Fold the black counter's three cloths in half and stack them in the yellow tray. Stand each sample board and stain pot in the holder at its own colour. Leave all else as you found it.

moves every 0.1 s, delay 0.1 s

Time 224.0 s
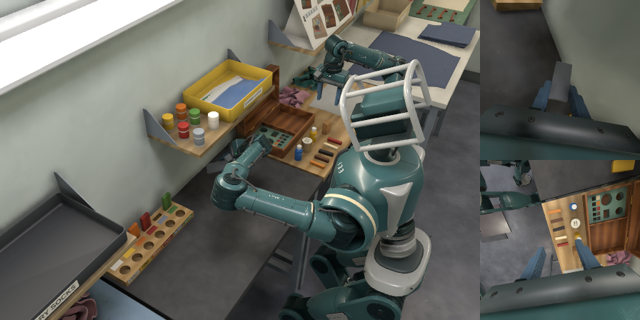C540 R582724596500600500415500552058e644704619 L485765553439571536477441577035e494711463

L492498486511487493500e497503483
L492498485511487494500
L492498485510487494500
L491498485510487493500
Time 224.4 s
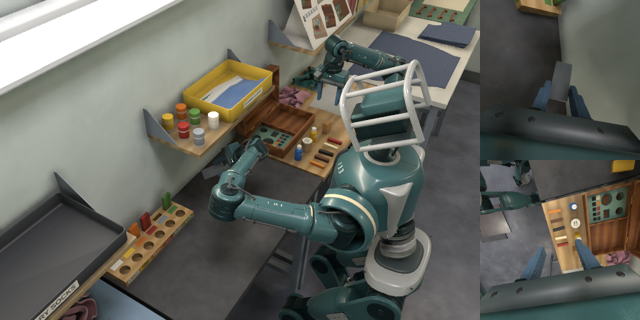C540 R582724596500600500415500552058e644704619 L481764546439570537458432560035e493713455

L491499485511487493500
L490500483511487493500
L489500482511487494500
L488500482511488494500
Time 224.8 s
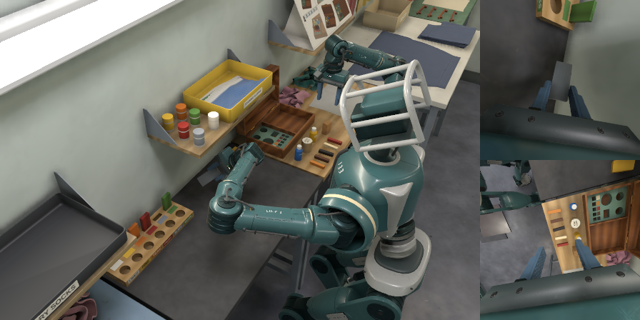C540 R582724596500600500415500552058e644704619 L477764539439571536440429538035e492717447

L487500481511488493500
L486500480511487493500
L486500479510487493500e503503477
L485500478510487494500
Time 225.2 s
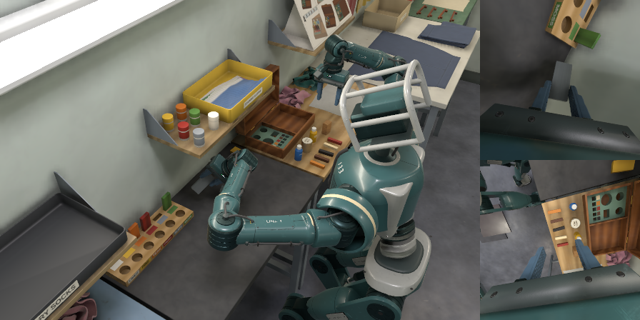C540 R582724596500600500415500552058e644704619 L472764531439571537428432513035e492720437

L484500477511487494500
L484501477511488493500
L484501478511488493500
L484500479511487494500
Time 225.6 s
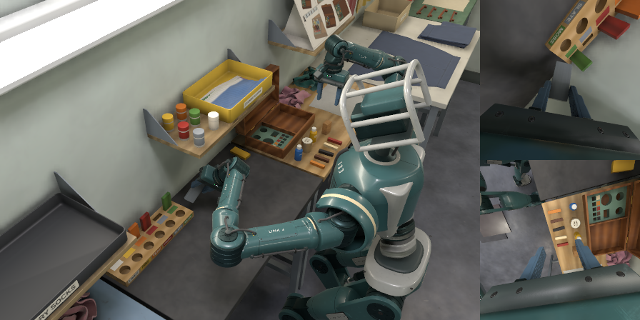C540 R582724596500600500415500552058e644704619 L465764521439571536422439488035e495723426

L483500479511487494500
L483501480511487493500
L484501480510487493500
L485501482510487493500
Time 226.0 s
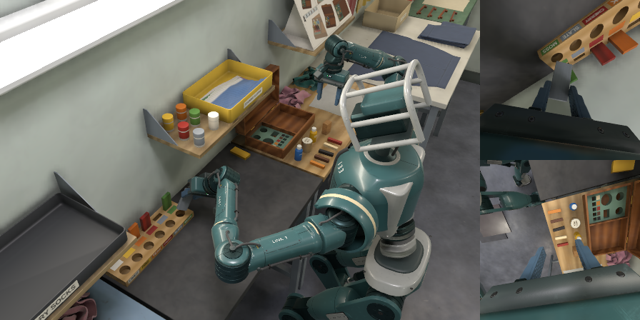C540 R582724596500600500415500552058e644704619 L458764512439570537421451463035e498726416

L485501484511487494500
L486501487511488494500
L486501488511487493500
L487501491511487493500e502499494
